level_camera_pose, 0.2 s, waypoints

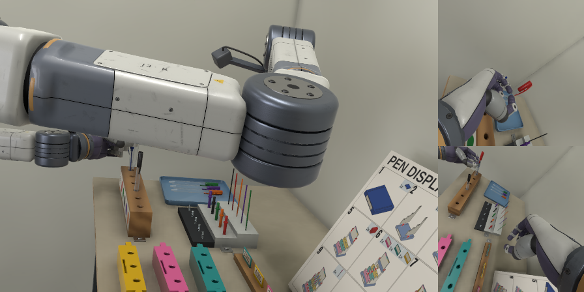R 103 242 982, 0 100 0, 4 0 100, 3, tips 15 34 124, 16 60 125, 6 44 74, -10 40 66, -21 39 60. L -142 320 1298, 97 5 22, 22 2 -98, 0, tips 17 -36 106, 19 -56 108, 7 -45 62, -10 -42 56, -22 -42 51. Camera 1245, 3 23 97, 99 -13 0
R526560496500600500504500600003t500500500i500500500m500500500r500500500l500500500 L464580574597505522522502402000t500500500i500500500m500500500r500500500l500500500

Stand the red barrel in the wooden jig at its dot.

R526561496500600500504500600003i500501500 L464582574597503523523501403000t501495498i501506497l501500500
